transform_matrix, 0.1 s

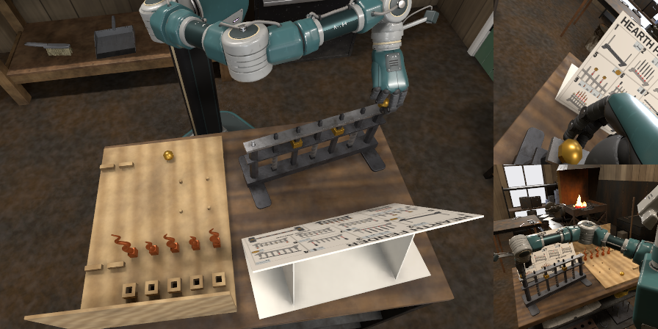R 634 60 193, 0 1 -100, 80 -60 -1, 21, tips 14 27 124, 25 63 125, 7 63 125, -10 41 57, -21 41 52. Base. Camera 799 -569 823, -39 36 -85, 72 70 -4
matrix: 0.600 0.800 -0.001 0.634 0.800 -0.600 0.008 0.060 0.006 -0.006 -1.000 0.193; gripper: 0.021; thumb: 0.014 0.027 0.124; index: 0.025 0.063 0.125; middle: 0.007 0.063 0.125; ring: -0.010 0.041 0.057; little: -0.021 0.041 0.052
base: 0.000 0.000 0.000

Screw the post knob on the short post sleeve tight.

matrix: 0.882 0.471 0.006 0.634 0.472 -0.882 -0.003 0.061 0.004 0.006 -1.000 0.193; gripper: 0.006; thumb: 0.018 0.045 0.119; index: 0.023 0.052 0.122; middle: 0.006 0.056 0.122; little: -0.021 0.042 0.051
